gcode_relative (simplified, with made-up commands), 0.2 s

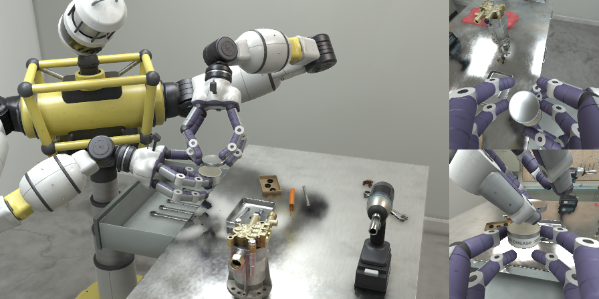R 539 322 217, 36 90 -26, 93 -37 -1, 65, tips 29 -45 235, 29 45 235, -29 29 231, -29 -29 231. L 578 341 321, 62 -22 -75, -33 -94 0, 47, tips 29 39 232, 29 -33 231, -29 -47 234, -29 48 234. Camera 2104 70 1045, -89 18 -41, 21 98 -3

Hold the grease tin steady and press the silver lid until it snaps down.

T1 G91 G1 X24.5 Y-31.8 Z-3.3 A-4.4 B1.8 C-5.0 S49.8
T2 G91 G1 X30.3 Y-23.2 Z-6.5 A0.0 B0.1 C5.2 S46.4
